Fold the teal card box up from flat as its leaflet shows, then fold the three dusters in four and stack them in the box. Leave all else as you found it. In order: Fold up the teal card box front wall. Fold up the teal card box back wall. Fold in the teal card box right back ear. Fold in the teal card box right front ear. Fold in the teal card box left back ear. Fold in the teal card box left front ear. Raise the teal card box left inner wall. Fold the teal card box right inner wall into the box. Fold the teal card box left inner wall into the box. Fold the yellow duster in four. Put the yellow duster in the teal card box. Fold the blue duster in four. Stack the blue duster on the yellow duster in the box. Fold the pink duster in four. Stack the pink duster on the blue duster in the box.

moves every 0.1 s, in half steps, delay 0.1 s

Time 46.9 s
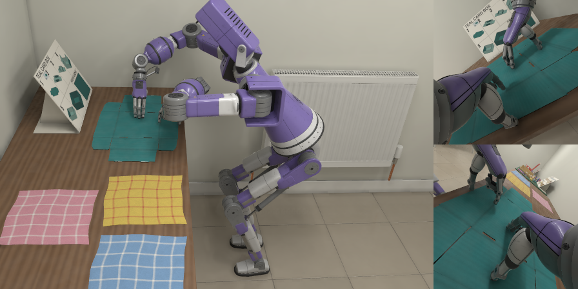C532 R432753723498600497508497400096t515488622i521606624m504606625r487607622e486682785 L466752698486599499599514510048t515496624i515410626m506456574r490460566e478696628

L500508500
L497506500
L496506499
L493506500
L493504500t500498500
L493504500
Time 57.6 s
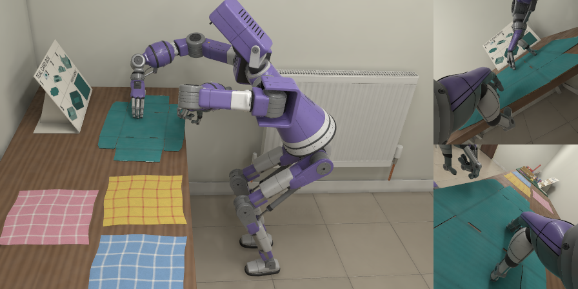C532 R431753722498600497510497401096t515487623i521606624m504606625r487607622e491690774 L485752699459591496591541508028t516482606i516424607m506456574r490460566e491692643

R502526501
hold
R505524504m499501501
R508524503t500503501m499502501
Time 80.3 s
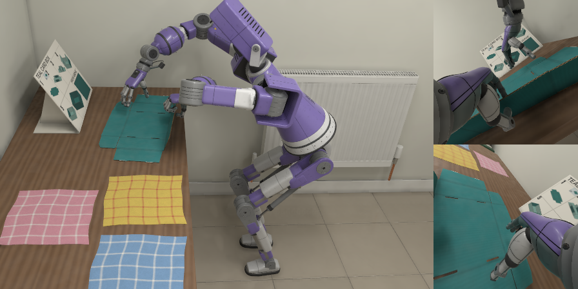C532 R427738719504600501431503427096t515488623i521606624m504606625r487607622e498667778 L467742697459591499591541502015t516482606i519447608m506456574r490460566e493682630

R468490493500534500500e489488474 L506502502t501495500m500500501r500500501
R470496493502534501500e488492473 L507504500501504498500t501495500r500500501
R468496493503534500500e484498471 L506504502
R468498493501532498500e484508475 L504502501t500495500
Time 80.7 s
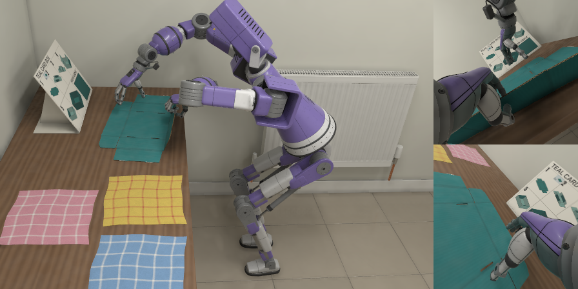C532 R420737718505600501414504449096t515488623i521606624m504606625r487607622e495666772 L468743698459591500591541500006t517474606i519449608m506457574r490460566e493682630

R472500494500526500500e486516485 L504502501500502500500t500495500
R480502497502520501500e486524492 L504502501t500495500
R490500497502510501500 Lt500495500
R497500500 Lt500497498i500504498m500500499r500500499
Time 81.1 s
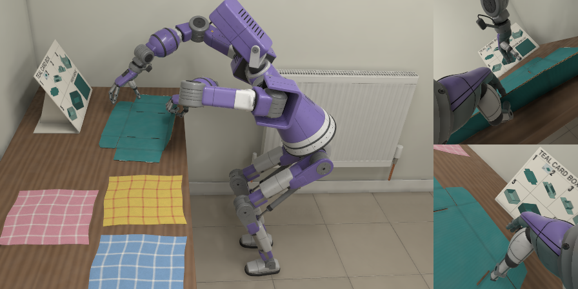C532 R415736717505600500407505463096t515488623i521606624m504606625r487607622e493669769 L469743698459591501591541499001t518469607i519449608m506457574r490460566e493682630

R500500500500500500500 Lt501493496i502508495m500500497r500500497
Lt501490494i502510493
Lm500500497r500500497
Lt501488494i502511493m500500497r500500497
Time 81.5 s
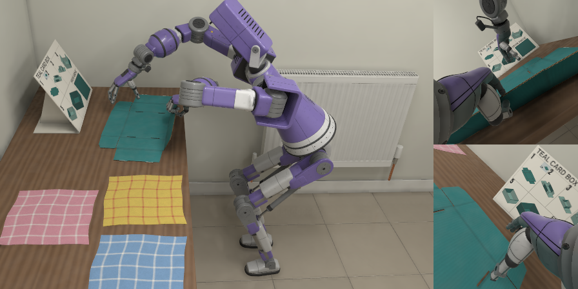C532 R414736717505600501407505465096t515488623i521606624m504606625r487607622e493669769 L469743698459591500591541499000t518466606i520451606m506456572r490460563e493682630

L501500498t501489494m500500497
L501498498m500500497r500500497
Lm500500497
Lm500500497r500499497
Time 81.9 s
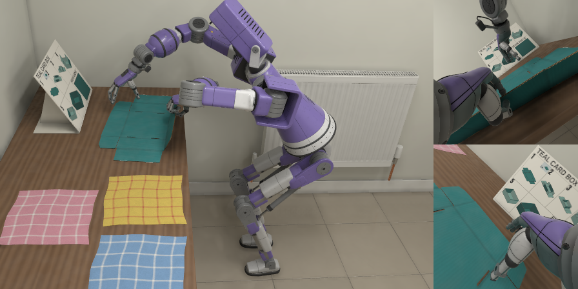C532 R414736717505600501407505465096t515488623i521606624m504606625r487607622e493669769 L470743698459591501591541499000t518466607i520452607m506455570r490460560e493682630

hold
Lm500500497r500499498
Rt502501501i500501499
Rt525516503i501506497m500506499r500502499
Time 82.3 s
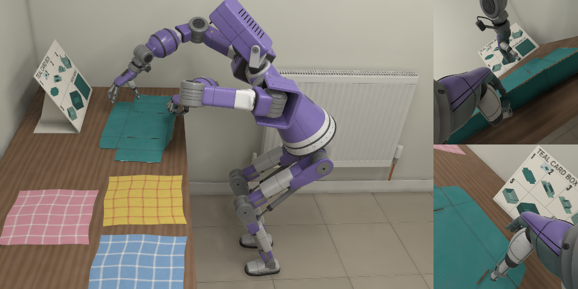C532 R414736717505600501407505465096t515488623i521606624m504606625r487607622e493669769 L469743698459591500591541499000t518466607i520452607m506454567r490458557e493682630

Rt553546493i503523488m500518496r499511496 Lm500500498r500499499
Rt556574474i504530481m500533488r497525488
Rt525587456i504526480m500533484r496528484
Rt487573458m500525483 Lm500501498r500499500
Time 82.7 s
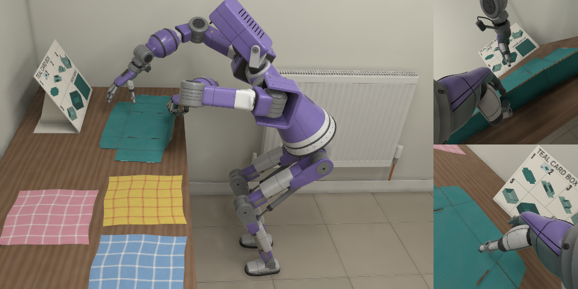C532 R414736717505600501407505465081t569531616i524627613m504626621r486620617e493669769 L469743698459591500591541499000t518466607i520452607m506454564r490457556e493682630

Rm501513489r498510491
Rt484515492i501500500r499505495
Ri499487509m500495504r500501499
Rt502497502i498464513m500472515r501486509
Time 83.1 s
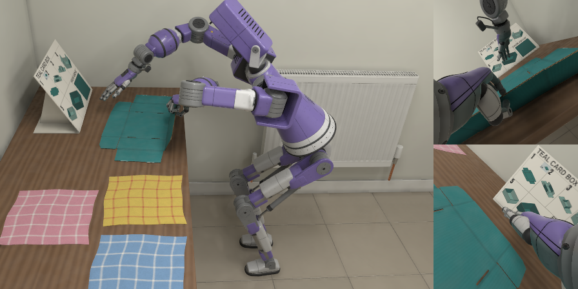C532 R414736717505600501407505465029t559602575i526640600m505652604r483640602e493669769 L469743698459591501591541499000t518466607i520452607m506455563r490457556e493682630

Rt504496503i497449505m500448513r503460513
Rt505495504i498458495m500447501r503451506
Rt505496503i499479493m500467495r502457493
Rt503497501m500487496r501477491
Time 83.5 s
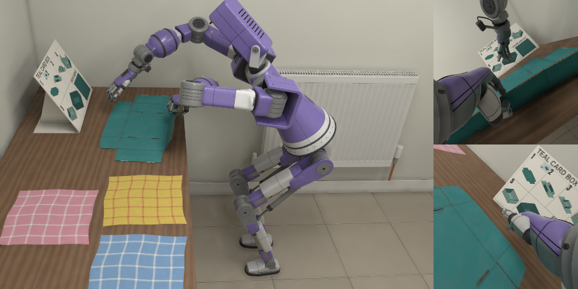C532 R414736717505600501407505465000t562598579i523584608m504594615r486594613e493669769 L469743698459591501591541499000t518466607i520452607m506455563r490457556e493682630

Ri500498498m500494497
hold
Ri500499499 L503500500
L507500500
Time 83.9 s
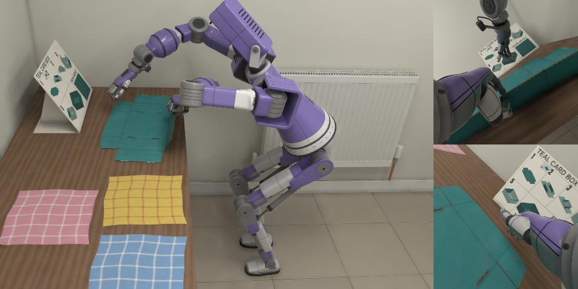C532 R414736717505600501407505465000t564596579i523581605m505585611r487579606e493669769 L470743698459591500591541499000t518466607i520452607m506455563r490457556e493682630

L510500500
L514500501500500503500
L517502500e499498512
L519502502500500503500
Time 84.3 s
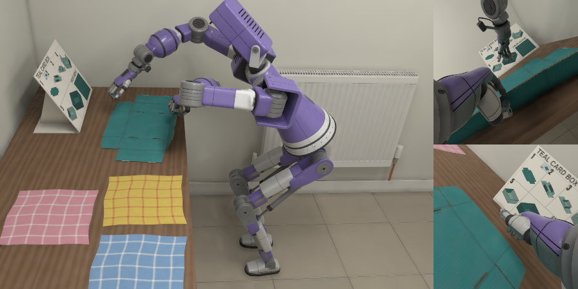C532 R414736717505600501407505465000t564596579i523581605m505584611r487579606e493669769 L471743698459591501591541499000t518466607i520452607m506455563r490457556e493683630

L517500500499500504500
L518502499499500504500
L520504500500500507500
L517508500500500510500
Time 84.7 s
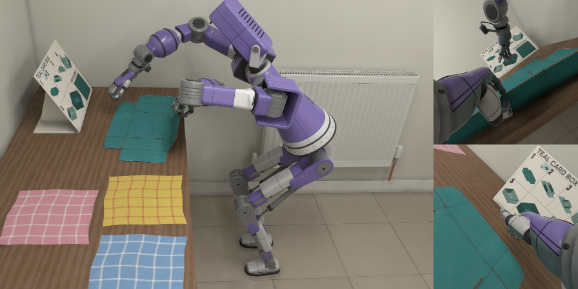C532 R414736717505600501407505465000t564596579i523581605m505584611r487579606e493669769 L476743698455589501589545499000t518465607i520452607m506455563r490457556e492684634

L517510500499500512500
L517514500499500512500
L514514501502500511500
L510514500500500510500
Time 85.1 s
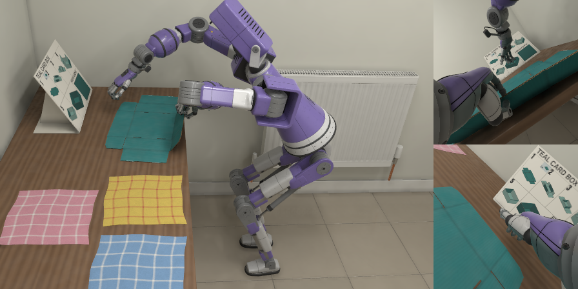C532 R414736717505600501407505465000t564596579i523581605m505584611r487579606e493669769 L479745698448586500586552499000t518466607i520452607m506455563r490457556e492686638

L507510500500500507500
hold
L500506500
hold
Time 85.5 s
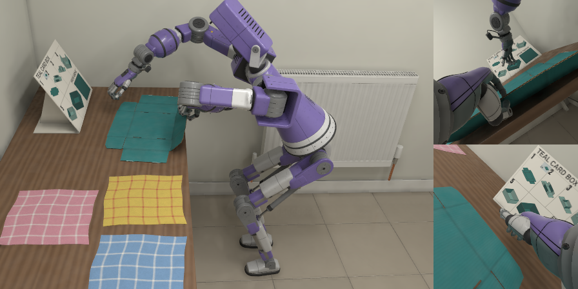C532 R414736717505600501407505465000t564596579i523581605m505584611r487579606e493669769 L480746698443582501582557499000t518466607i520451607m506455563r490457556e491688641

hold
hold
L500506500500500500500e502486517
L502510501500500503500e503474532
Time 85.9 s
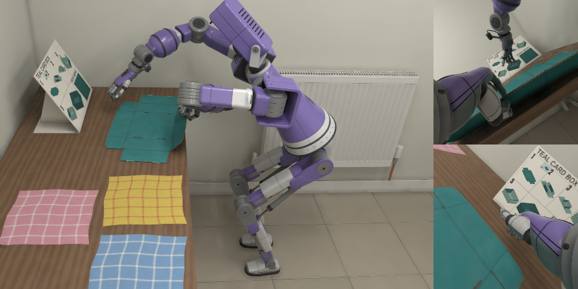C532 R414736717505600501407505465000t564596579i523581605m505584611r487579606e493669769 L480746698443582501582557499000t518466607i520451607m506455563r490457556e491688641

L506514502500500507500e507460558
L507516500499500512500e514452581
Re500500500 L507516500500500513500e522450597
L506514499500498513500e531456598
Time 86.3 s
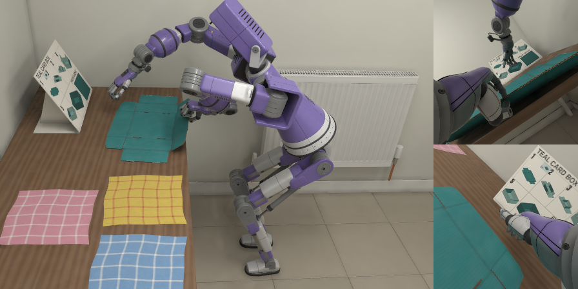C532 R414736717505600501407505465000t564596579i523581605m505584611r487579606e493669769 L482748698436577502577564499000t518466607i520451607m506455563r490457556e494678657

L503512500499498512500e527476578
L500510500500498507500e520486553
hold
L498504499
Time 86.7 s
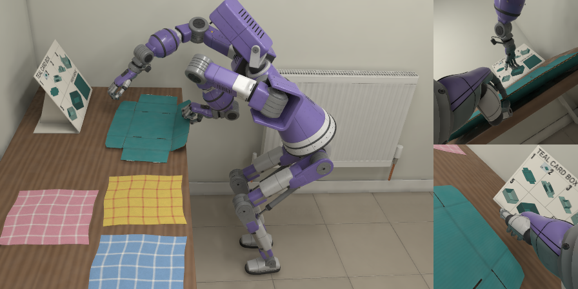C532 R415736717505600501407505465000t564596579i523581605m505584611r487579606e493670769 L482749698432573501573568499000t518466607i520451607m506455563r490457556e498674668

L498504499498500499500
hold
hold
B496500500
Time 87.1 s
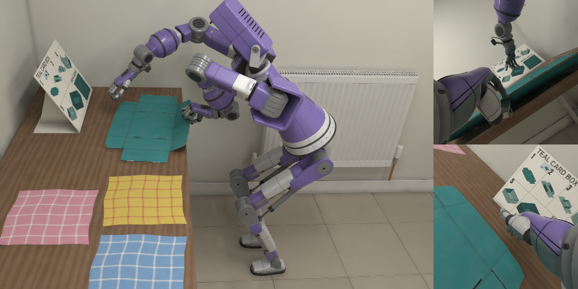C532 R414736717505600501407505465000t564596579i523581605m505584611r487579606e493669769 L482749698431573501573569499000t518466607i520451607m506455563r490457556e499674669

B483500500
L500504500 B469500500
Lt501487491i502511493 B461500500
B464500500
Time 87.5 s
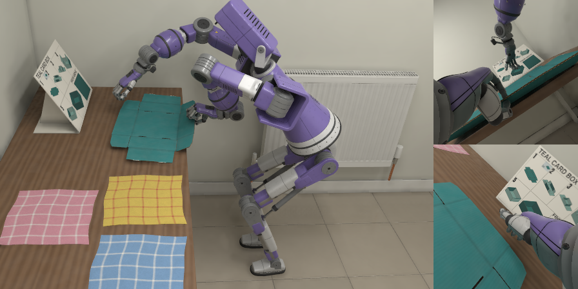C532 R425736718505600501407505465000t564596579i523581605m505584611r487579606e503669770 L493749699431573501573569499000t518466607i520451607m506455563r490457556e509674670

R497504500 B477500500
hold
hold
hold
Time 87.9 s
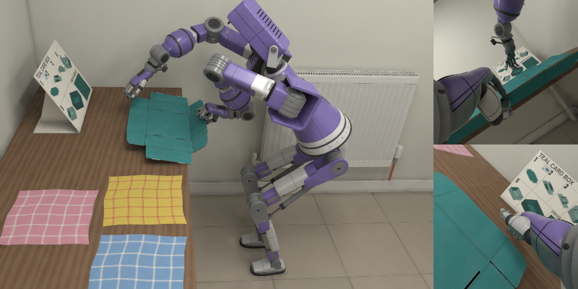C532 R431736719505600501407505465000t564596579i523581605m505584611r487579606e510669771 L499749700431573501573569499000t518466607i520451607m506455563r490457556e515674671

hold
hold
hold
R490502497500502500500e496514499 L497498500
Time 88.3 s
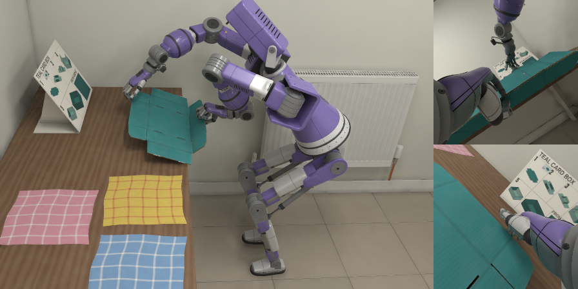C532 R431736718505600501407505465000t564596579i523581605m505584611r487579606e509669771 L499749699431573501573569499000t519465606i520451606m506455563r490457556e515674671

R482500494500504500500e490530497 L497496500
R474502491502508501500e484548495 L496496499501500496500e494496481
R471502486500510503500e480574493 L496496499500500493500e494500475
R474504488500510503500e482592494 L496496499500500493500e490498470
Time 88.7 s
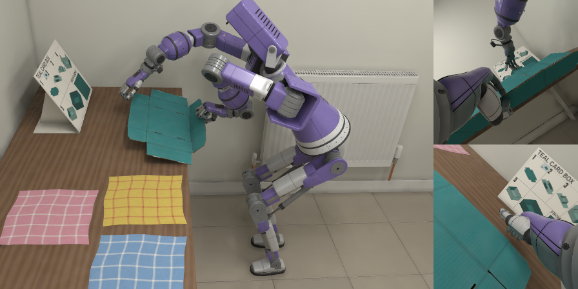C532 R426736716504600501405504469000t564596579i523581605m505584611r487579606e506679770 L498748699433574501574567499000t519465606i520451607m506455563r490457556e514673668

R484506498e490576497 L496496499502500491500e491496468
R495502504502504501500e497540500 L496496499500500493500
R499498502
L497500500500500497500t500489493i502511494
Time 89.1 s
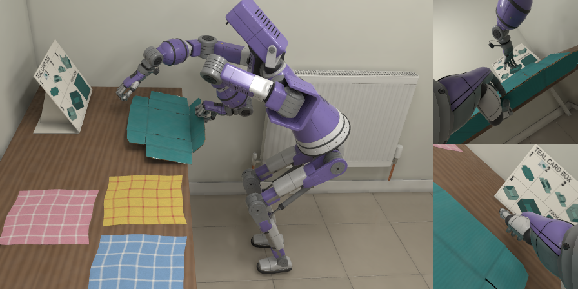C532 R424737716504600501404504473000t564596579i523581605m505584611r487579606e504689769 L498747699436577501577564499000t519465606i520451607m506455563r490457556e513672664

hold
L500502500
hold
R500502500499502502500
